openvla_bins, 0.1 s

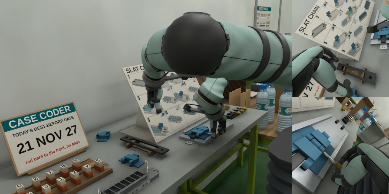R 255 146 919, 4 96 26, 69 -22 69, 3, tips 15 26 90, 16 46 92, 5 38 53. L 29 44 796, 5 97 25, 23 24 -94, 33, tips 12 -8 92, 12 -70 92, 5 -37 62. Base. Camera 395, -5 -97 -25

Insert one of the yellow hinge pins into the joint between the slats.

127 127 129 128 128 128 0 128 128 128 128 128 128 128 128 128 128 128 128 128 128 128 106 128 128 128 128 128 128 128 128 128 128 128 128
